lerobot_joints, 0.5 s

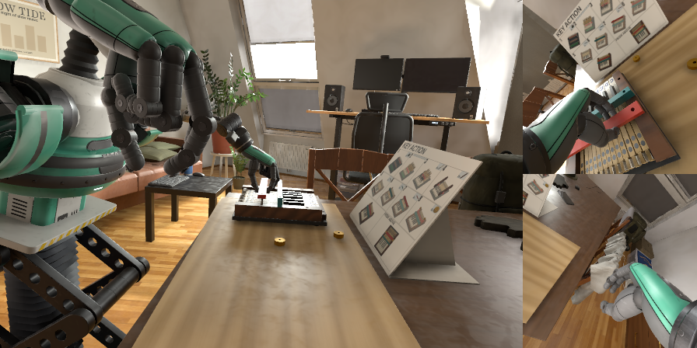R joints 146 97 -95 123 -91 90 -154, 420 -383 304, 1 0 -100, 100 -1 1, 22, tips 15 28 124, 24 65 125, 6 65 125, -10 40 66, -22 39 59. L joints 104 107 -97 139 56 -57 47, 426 364 98, 5 3 -100, -99 -11 -5, 19, tips 15 -28 124, 24 -61 125, 6 -62 125, -10 -43 56, -22 -41 51. Torso joints 167. Base. Camera 545 -659 352, -12 97 -20, 99 14 5
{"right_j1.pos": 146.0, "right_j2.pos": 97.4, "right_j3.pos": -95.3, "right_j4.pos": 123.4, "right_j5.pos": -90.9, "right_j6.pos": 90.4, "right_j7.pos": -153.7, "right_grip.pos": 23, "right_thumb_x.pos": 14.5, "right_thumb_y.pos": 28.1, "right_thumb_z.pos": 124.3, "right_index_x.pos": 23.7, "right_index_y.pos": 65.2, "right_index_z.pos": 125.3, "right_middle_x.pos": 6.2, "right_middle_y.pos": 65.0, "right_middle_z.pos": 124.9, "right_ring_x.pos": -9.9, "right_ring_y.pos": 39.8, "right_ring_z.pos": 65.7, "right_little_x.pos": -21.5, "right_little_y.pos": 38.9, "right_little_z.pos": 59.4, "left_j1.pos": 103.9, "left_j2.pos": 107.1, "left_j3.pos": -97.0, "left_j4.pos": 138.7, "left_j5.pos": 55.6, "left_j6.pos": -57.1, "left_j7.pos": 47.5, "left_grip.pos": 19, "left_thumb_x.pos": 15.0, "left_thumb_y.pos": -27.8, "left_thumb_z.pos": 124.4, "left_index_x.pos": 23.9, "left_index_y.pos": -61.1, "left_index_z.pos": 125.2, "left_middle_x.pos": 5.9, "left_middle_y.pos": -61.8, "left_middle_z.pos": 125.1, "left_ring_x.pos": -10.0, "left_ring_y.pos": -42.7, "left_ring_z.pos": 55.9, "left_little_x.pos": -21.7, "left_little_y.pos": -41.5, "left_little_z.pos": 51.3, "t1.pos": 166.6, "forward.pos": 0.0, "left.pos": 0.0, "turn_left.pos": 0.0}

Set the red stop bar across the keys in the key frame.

{"right_j1.pos": 146.0, "right_j2.pos": 97.5, "right_j3.pos": -95.3, "right_j4.pos": 123.4, "right_j5.pos": -90.9, "right_j6.pos": 90.4, "right_j7.pos": -153.7, "right_grip.pos": 23, "right_thumb_x.pos": 14.2, "right_thumb_y.pos": 27.9, "right_thumb_z.pos": 124.3, "right_index_x.pos": 23.7, "right_index_y.pos": 64.9, "right_index_z.pos": 125.3, "right_middle_x.pos": 6.2, "right_middle_y.pos": 65.0, "right_middle_z.pos": 124.9, "right_ring_x.pos": -9.9, "right_ring_y.pos": 39.8, "right_ring_z.pos": 65.6, "right_little_x.pos": -21.3, "right_little_y.pos": 38.8, "right_little_z.pos": 59.4, "left_j1.pos": 103.0, "left_j2.pos": 106.6, "left_j3.pos": -98.0, "left_j4.pos": 138.5, "left_j5.pos": 53.7, "left_j6.pos": -56.0, "left_j7.pos": 48.6, "left_grip.pos": 4, "left_thumb_x.pos": 16.9, "left_thumb_y.pos": -47.7, "left_thumb_z.pos": 118.0, "left_index_x.pos": 22.1, "left_index_y.pos": -50.3, "left_index_z.pos": 121.4, "left_middle_x.pos": 5.5, "left_middle_y.pos": -52.7, "left_middle_z.pos": 121.2, "left_ring_x.pos": -10.1, "left_ring_y.pos": -42.9, "left_ring_z.pos": 55.5, "left_little_x.pos": -21.2, "left_little_y.pos": -41.0, "left_little_z.pos": 51.7, "t1.pos": 166.6, "forward.pos": 0.0, "left.pos": 0.0, "turn_left.pos": 0.0}
